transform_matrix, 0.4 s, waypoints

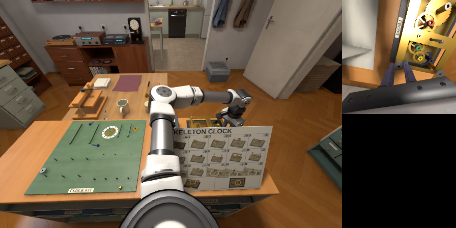R 696 -326 80, 1 -1 -100, 90 45 1, 24. Base. Camera 251 -2 662, 70 -2 -71, -3 -100 0
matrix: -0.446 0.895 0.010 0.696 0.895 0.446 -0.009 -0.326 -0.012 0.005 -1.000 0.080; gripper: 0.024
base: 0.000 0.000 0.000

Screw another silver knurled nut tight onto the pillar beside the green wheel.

matrix: -0.446 0.895 0.010 0.696 0.895 0.446 0.000 -0.326 -0.004 0.009 -1.000 0.080; gripper: 0.039
